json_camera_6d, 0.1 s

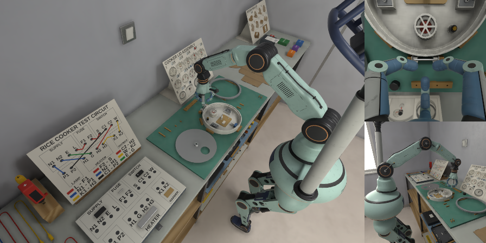R 137 -119 1318, 10 74 66, -92 32 -22, 31, tips 0 -23 132, 20 11 133, -21 12 133. Base. Camera 967, 4 -67 -74
{"arm": {"position": [0.137, -0.119, 1.318], "rotation": [0.375, 0.588, -0.717, -0.921, 0.323, -0.217], "gripper": 0.031, "thumb": [0.000, -0.023, 0.132], "index": [0.020, 0.011, 0.133], "middle": [-0.021, 0.012, 0.133]}, "base": [0.000, 0.000, 0.000]}

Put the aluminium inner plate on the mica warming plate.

{"arm": {"position": [0.138, -0.129, 1.306], "rotation": [0.379, 0.621, -0.686, -0.923, 0.303, -0.236], "gripper": 0.031, "thumb": [0.000, -0.023, 0.133], "index": [0.020, 0.011, 0.133], "middle": [-0.020, 0.011, 0.132]}, "base": [0.000, 0.000, 0.000]}
